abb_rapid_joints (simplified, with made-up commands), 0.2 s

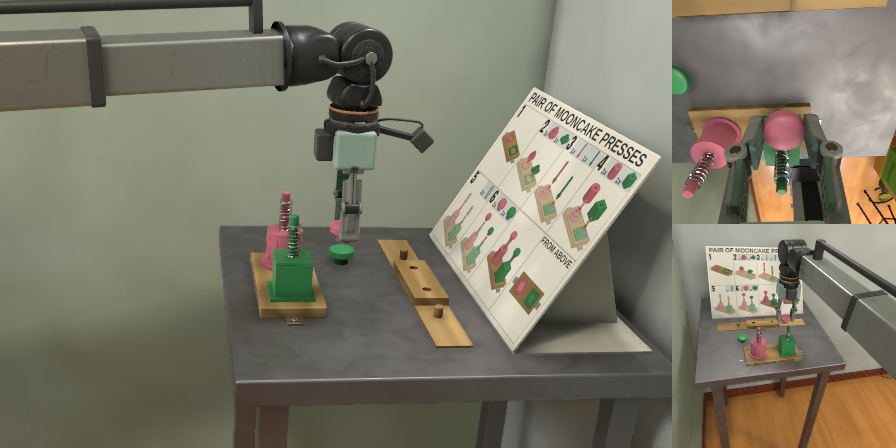R joints -10 93 193 193 0 -93 11, 881 151 118, 1 0 -100, -1 -100 0, 37. Torso joints 624. Camera 664 -943 512, 17 93 -33, 98 -16 7
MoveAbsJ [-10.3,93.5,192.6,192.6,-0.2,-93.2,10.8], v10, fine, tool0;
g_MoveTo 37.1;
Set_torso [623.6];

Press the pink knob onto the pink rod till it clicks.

MoveAbsJ [-13.7,95.5,184.3,184.3,-0.1,-95.4,14.2], v300, fine, tool0;
g_MoveTo 27.3;
